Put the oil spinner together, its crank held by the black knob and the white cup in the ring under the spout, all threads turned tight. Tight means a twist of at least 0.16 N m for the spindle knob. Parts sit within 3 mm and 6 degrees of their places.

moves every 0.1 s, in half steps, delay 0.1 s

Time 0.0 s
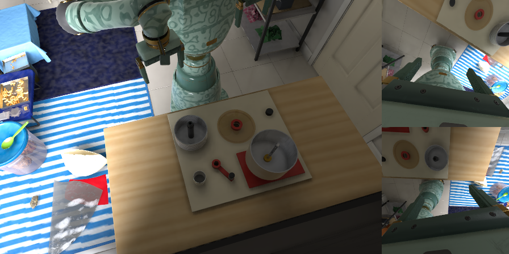C563 R473644376500600499414500449110e410613403 L548645436500600500414500449110e604589482

hold
B501500496
B505499486
R500500500 L500500500 B509497473
B514495460
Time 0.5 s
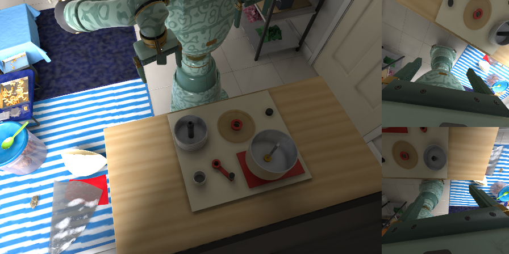C563 R470643376500600499413499451110e409613404 L547645434500600499413500451110e603589480

L497500497 B517494448
B521492437
R499498501 B523491430
B524491425
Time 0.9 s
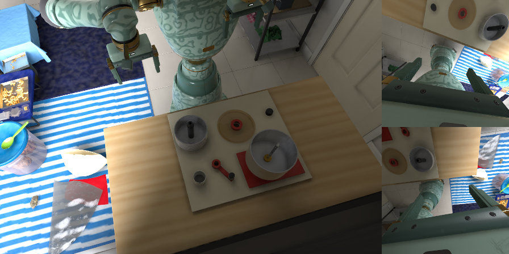C563 R451644374500600499406500466110e396613411 L535645418500600500406500466110e599589458

B525491424
B525491424
B524491427
B522491432
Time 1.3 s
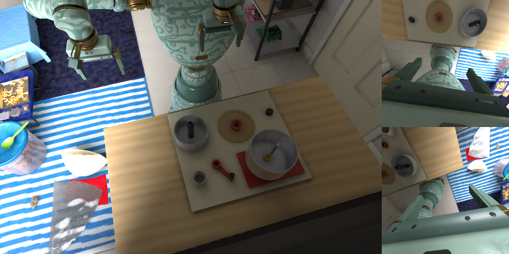C563 R423644376500600500401500488110e378613425 L515645401500600500401500488110e587589425

B520492441
B517494450
B513496462
B508498476
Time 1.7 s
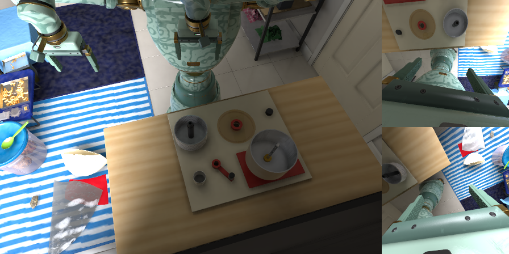C563 R403644382500600500400500505110e366613439 L498645391500600500400500504110e572589401

B503499489
hold
hold
hold
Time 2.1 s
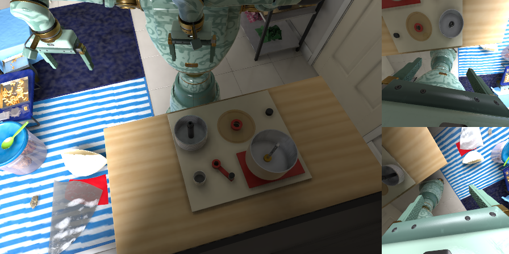C563 R400644384500600500400500508110e363613443 L495645390500600500400500507110e567589396

hold
hold
hold
L503500476499500501464
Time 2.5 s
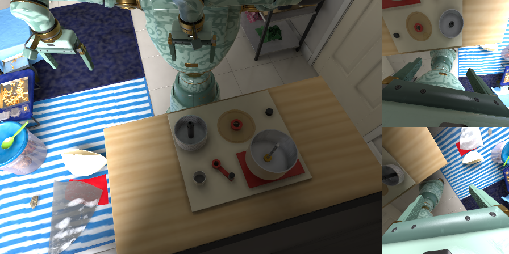C563 R400644384500600500400500508110e363613443 L495645390500600500400500507110e567589396

L503502446497502500500
L503510414494504500500
L503518393490506501500
L505530380487510504500
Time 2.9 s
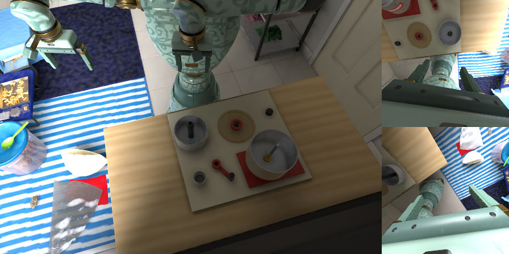C563 R400644384500600500400500508110e364613443 L496647376500600497400500509074e567592394

L505542377484512503500
L506558379481512503500
L503570384479512503500
L501580394477514504500
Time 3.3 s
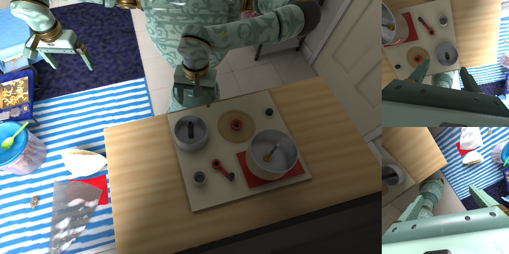C563 R400644384500600500400500508110e363613443 L497657351497599487402500517074e566604387

L501590402478514506500
L502598412477514507500
L500602419477514507500
L501606426480512507500
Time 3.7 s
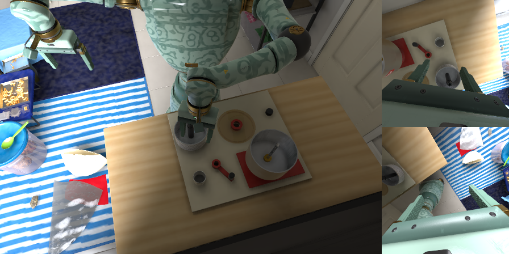C563 R400644384500600500400500508110e363613443 L498677331492596473404500527074e565622381

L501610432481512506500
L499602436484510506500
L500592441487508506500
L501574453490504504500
